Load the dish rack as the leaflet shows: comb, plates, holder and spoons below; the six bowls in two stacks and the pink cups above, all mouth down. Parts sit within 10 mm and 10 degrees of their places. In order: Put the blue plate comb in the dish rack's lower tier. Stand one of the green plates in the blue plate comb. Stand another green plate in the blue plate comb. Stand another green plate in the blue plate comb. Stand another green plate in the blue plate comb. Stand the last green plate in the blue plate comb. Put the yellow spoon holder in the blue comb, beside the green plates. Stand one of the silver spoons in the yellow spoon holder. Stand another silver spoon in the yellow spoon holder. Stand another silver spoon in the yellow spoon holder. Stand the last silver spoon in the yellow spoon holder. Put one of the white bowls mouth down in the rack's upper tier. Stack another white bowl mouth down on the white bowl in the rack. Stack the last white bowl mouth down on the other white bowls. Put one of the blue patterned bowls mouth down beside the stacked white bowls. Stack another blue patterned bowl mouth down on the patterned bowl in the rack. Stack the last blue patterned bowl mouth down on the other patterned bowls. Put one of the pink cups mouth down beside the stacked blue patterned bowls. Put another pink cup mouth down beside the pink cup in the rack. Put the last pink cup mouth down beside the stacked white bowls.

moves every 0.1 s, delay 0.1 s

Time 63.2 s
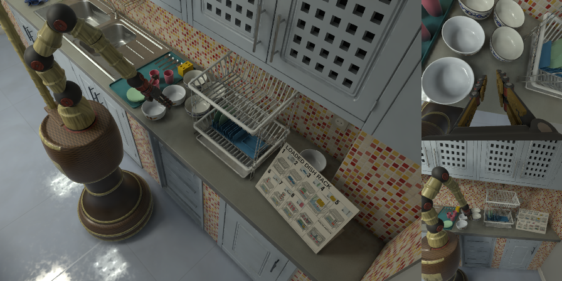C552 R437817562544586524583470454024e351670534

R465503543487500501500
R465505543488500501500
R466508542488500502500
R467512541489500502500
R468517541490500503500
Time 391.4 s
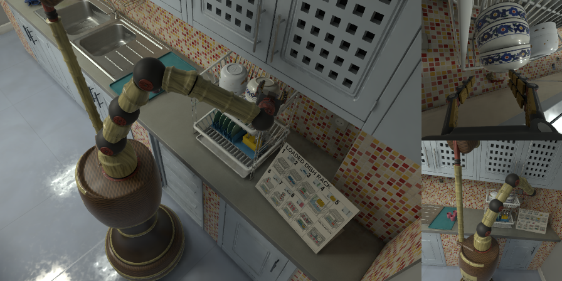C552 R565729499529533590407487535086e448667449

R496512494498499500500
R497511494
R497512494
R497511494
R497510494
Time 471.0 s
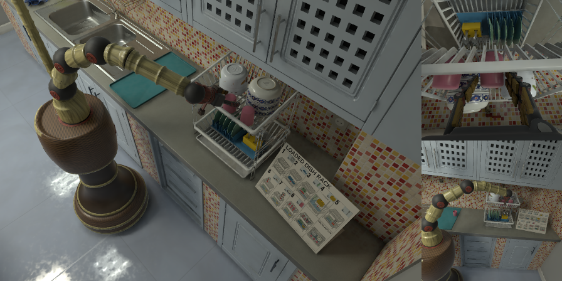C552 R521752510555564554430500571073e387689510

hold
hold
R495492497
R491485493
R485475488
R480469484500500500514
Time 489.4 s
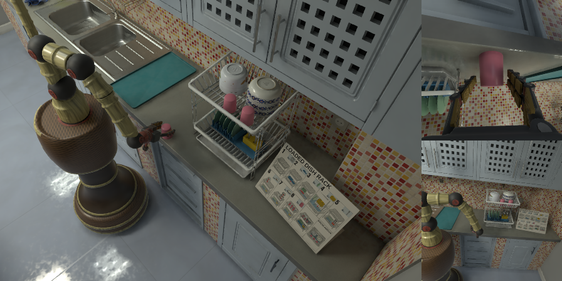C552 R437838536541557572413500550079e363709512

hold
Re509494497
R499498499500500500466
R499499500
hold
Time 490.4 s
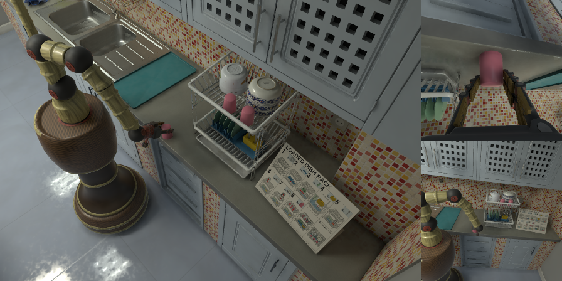C552 R437837536538564567413500550056e362704514

R499497500
R499493500
R499488501
R498482501
R498479501
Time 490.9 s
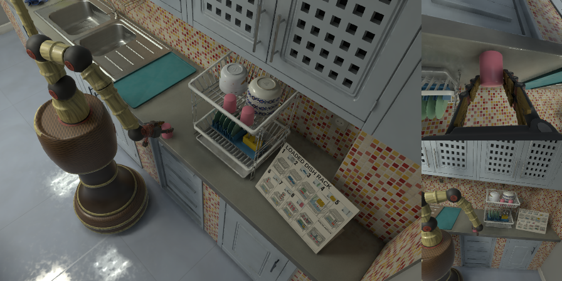C552 R437835536538564567413500550055e361702515

R499480500
R499485500500499500500
R499491501
hold
R499498501
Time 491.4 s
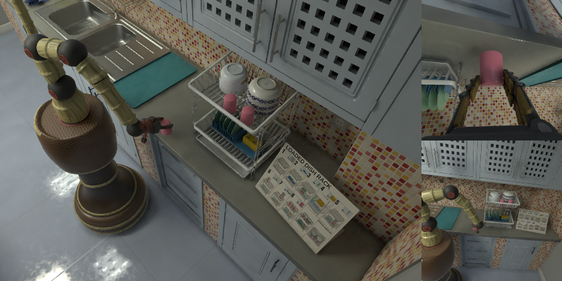C552 R437827536538564567413500549055e358697517

hold
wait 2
R498499501
R498499502
hold
hold
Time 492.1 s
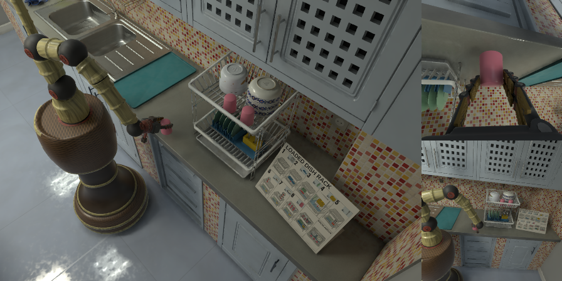C552 R437827536538564567413500549055e358697517

R499498501
hold
R501493500501501500500
R505483498503503499500
R509470495505505499500
R512458493506506499500
R514450490507506498500
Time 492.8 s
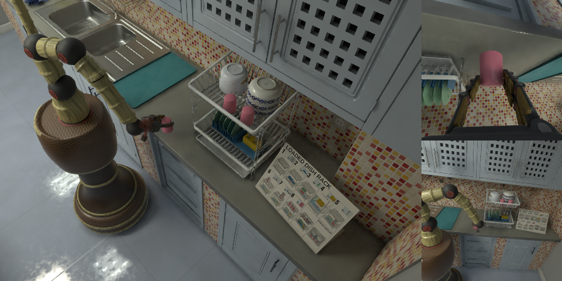C552 R439821535541561568415498553055e356695517

R512448488506505498500
R509449485505504499500
R507449483504503499500
R506450483503503499500
R505450482
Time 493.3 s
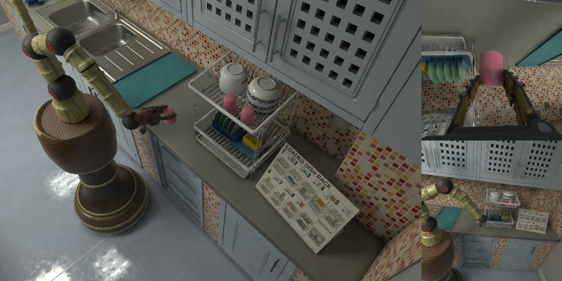C552 R445795528548554569420495560055e348684518

R505449482501501499500
R506449482500501499500e489488504
R507450483e489490505
R509449485499501499500
R513449488499501499500
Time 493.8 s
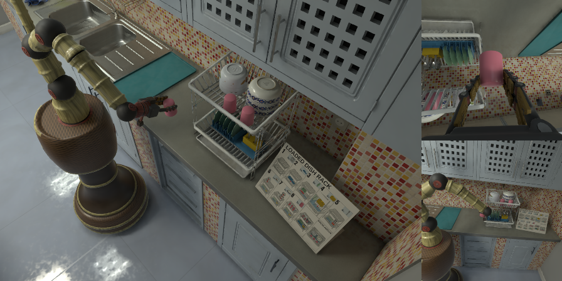C552 R449769518551552568422495562055e341676521

R517450490498501499500
R521452494498501498500
R526454498498502498500
R530458503498503498500
R535463507498503498500
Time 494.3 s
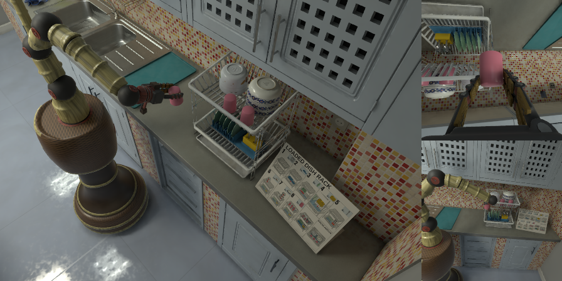C552 R458746514553554566423498564055e340671522

R539469511498504498500
R543477515498504499500
R545486518498504500500
R545497519498504501500
R543508519498504502500
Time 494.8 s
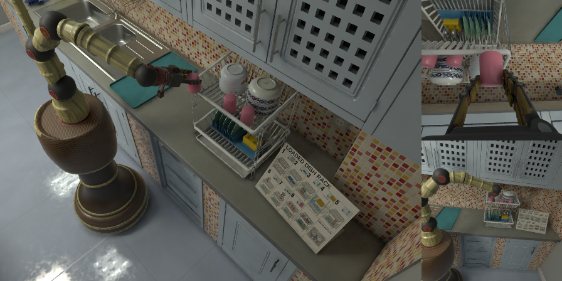C552 R481730520557556560427501568055e349670522

R539520517497503503500
R533525514496502504500
R524525510497501503500
R513518506498501502500
R503509502499501501500
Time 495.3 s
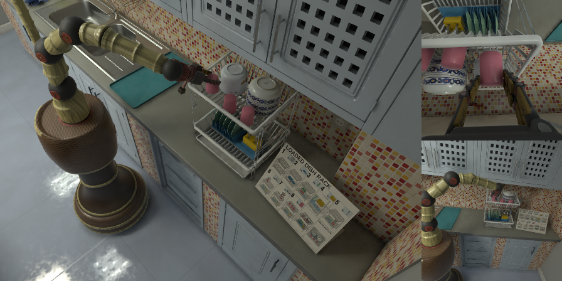C552 R501739528555563555430500571055e365676522

hold
hold
hold
hold
hold
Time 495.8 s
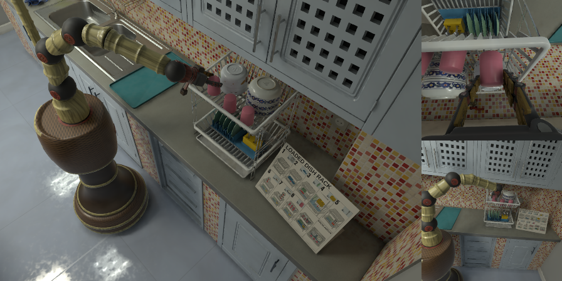C552 R502742528555564554430500572055e367676522

R499499501
hold
Re505508499
hold
hold
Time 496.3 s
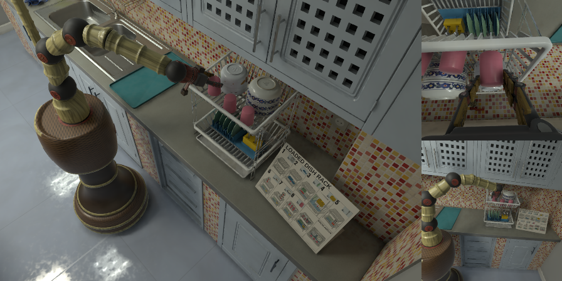C552 R503742528555564554430500572055e367677522

R499503501
R499509501
R499516502
R499518502
R498517501
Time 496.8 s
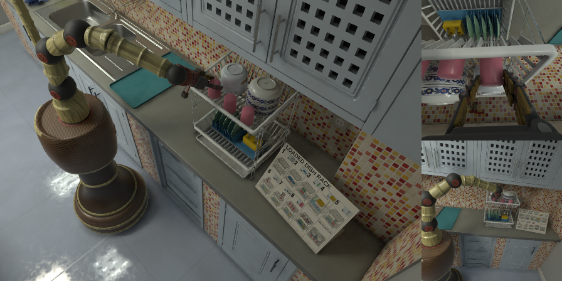C552 R503748528555564554430500572055e368678522

R498512501500500500519
R498506501
R498501501
hold
hold
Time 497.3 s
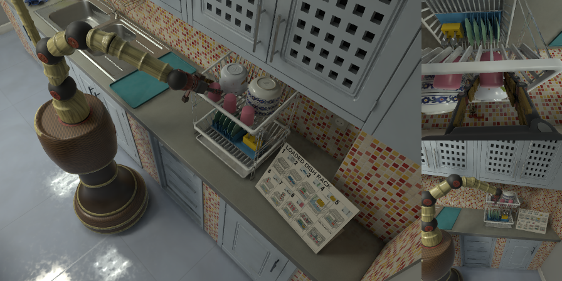C552 R503753528555564554430500571064e369680521

hold
hold
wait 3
R497497501
hold
hold
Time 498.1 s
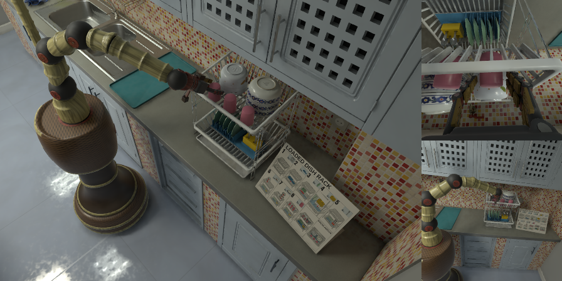C552 R503752528555564554430500571074e369680522

hold
hold
R495492498
R491486494
R487478489
R483473485
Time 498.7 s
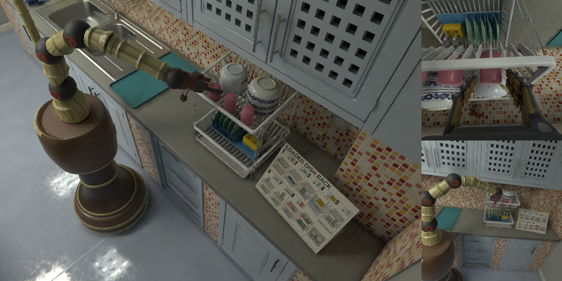C552 R502750527555564554430500572074e367678521

R479467482
R476466479500500500540
R473467476500500500540
R470471473500500500540
R468475471500500500540
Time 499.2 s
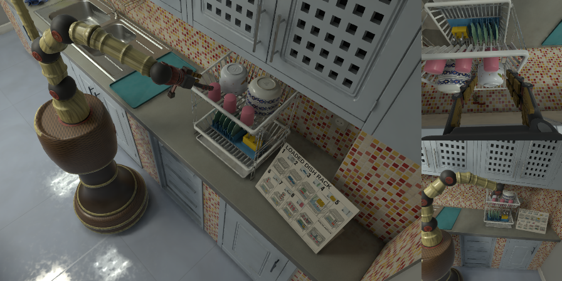C552 R489733515555564553430500572074e358672520

R468479471500500501540
R473482475500499501540
R480486482500499500540
R489492491500500500540
R495497498500500500540
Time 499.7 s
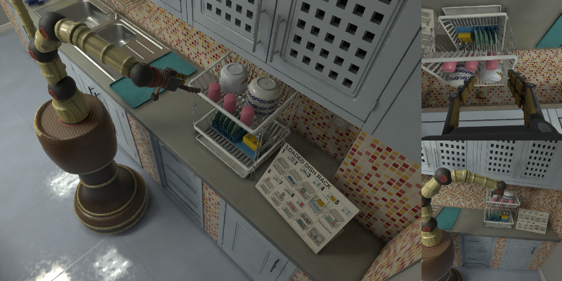C552 R476724502555564554430500572085e350669518

R498499501499500500540
R498499501500500500534
R498498501500500500500
Re504506498
hold
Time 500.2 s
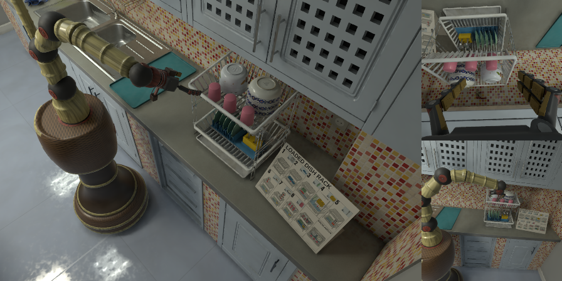C552 R476724502555564554430500572128e349668518

R498498501
hold
hold
hold
hold
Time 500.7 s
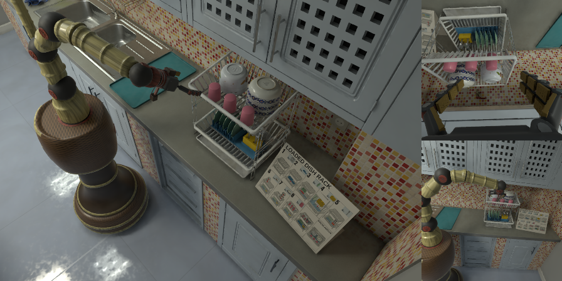C552 R476724502555564553430500572132e349669518

hold
hold
hold
hold
hold
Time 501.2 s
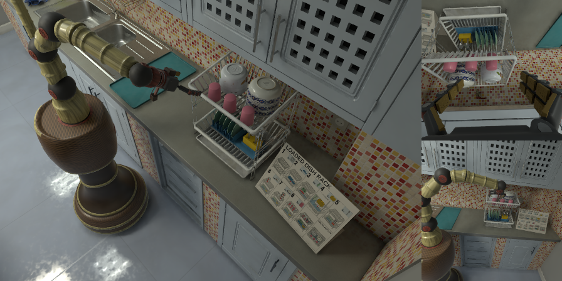C552 R476724502555564553430500572132e349669518

done
